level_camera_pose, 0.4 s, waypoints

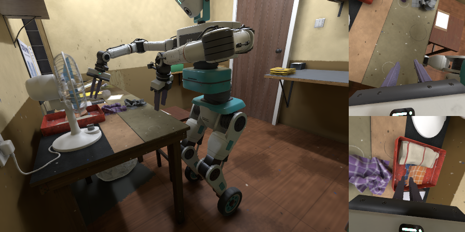R -533 253 1023, -37 90 -23, -76 -43 -49, 15. L -94 281 845, -19 92 33, 53 -19 83, 50. Base. Camera 1134, -2 38 93, 100 6 0
R367563506463590477424457451015 L476570461481592533553481583050 B500500500

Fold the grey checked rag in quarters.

R392562517484598490441482422015
